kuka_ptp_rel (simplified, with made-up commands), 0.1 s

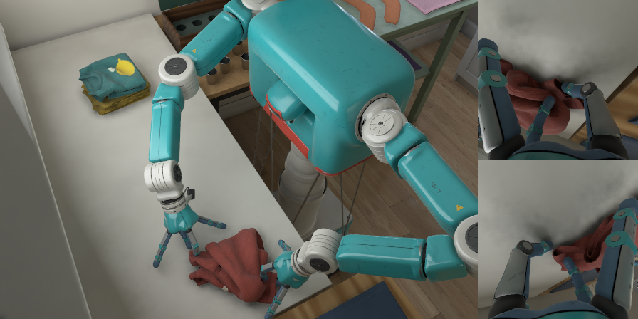R joints 88 3 -77 47 102 -57 -38, 504 166 801, -2 50 -87, -4 86 50, 27, tips 0 -20 123, 96 0 109, 0 21 123, -96 0 109. L joints 63 98 -84 133 -107 37 -166, 375 337 799, 32 -29 -90, -66 61 -44, 20, tips 0 16 123, 96 0 109, 0 -17 124, -94 0 111. Torso joints 352. Base. Camera 661 646 1799, -32 -52 -79, -86 51 1

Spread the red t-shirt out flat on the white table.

R: PTP_REL {A1 -0.06, A2 -0.21, A3 0.02, A4 -0.30, A5 -0.02, A6 0.03, A7 -0.14}
R: GRIP(19.4)
R: SET_thumb({thumb_x 0.0, thumb_y 1.8, thumb_z -0.2})
R: SET_middle({middle_x 0.0, middle_y -1.2, middle_z 0.0})
L: PTP_REL {A1 -0.02, A2 -0.20, A3 0.02, A4 -0.12, A5 -0.12, A6 0.04, A7 0.12}
L: GRIP(11.2)
L: SET_thumb({thumb_x 0.0, thumb_y -2.2, thumb_z -0.2})
L: SET_middle({middle_x 0.0, middle_y 1.5, middle_z 0.1})
